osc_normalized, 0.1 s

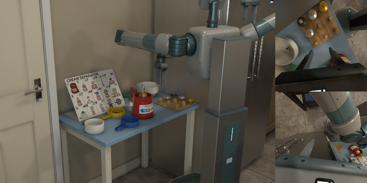R 132 -397 618, 0 0 -100, 0 100 0, 60. L 497 54 161, -2 1 -100, -98 17 2, 70. Base. Camera -1439 1389 883, 82 -48 -32, -51 -86 0

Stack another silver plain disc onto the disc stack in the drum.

[0.000, 0.000, 0.000, 0.000, 0.000, 0.000, 0.07, 0.052, -0.102, -0.094, 0.000, 0.000, 0.000, -0.09, 0.000, 0.000, 0.000]
